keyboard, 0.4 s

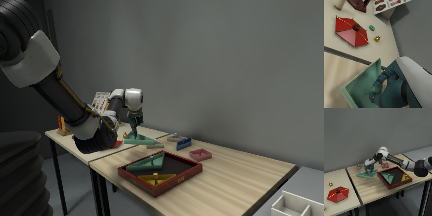R -157 286 1010, 6 99 11, -28 -9 96, 4, tips 16 32 124, 16 58 126, 7 45 62, -10 43 56, -22 42 51. Base. Camera 408, -2 17 99, 100 9 0

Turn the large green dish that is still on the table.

> a5 f7 w6 x4
